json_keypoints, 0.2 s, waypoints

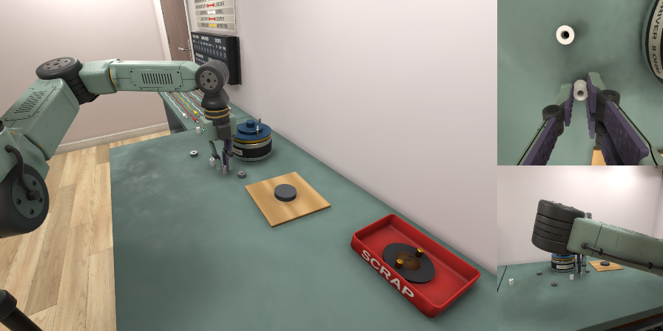R 673 21 32, 0 0 -100, 95 -30 0, 13. Base. Camera 319 -465 403, 58 61 -54, 71 -70 -4
{"arm": {"points": [672.4, 20.5, 152.1, 657.0, 25.6, 32.0, 688.9, 15.6, 32.1]}, "base": [0.0, 0.0, 0.000]}

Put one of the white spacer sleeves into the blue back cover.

{"arm": {"points": [672.5, 20.6, 157.6, 658.8, 25.0, 37.5, 687.1, 16.1, 37.6]}}
